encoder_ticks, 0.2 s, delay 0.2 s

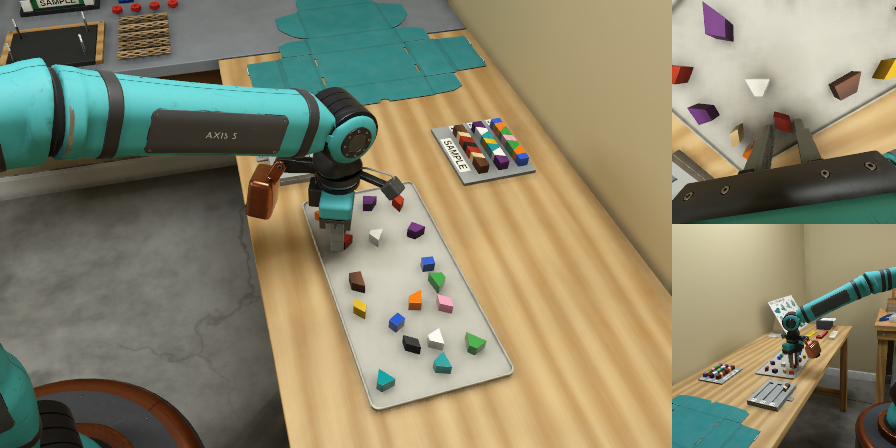R joints 5 -1 115 0 66 -142, 613 -47 27, 0 0 -100, -68 -73 0, 29. Camera 215 -580 758, 41 55 -73, 80 -60 0
2104,2035,3359,2048,2798,431,29

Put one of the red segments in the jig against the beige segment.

2104,2036,3359,2049,2798,430,13
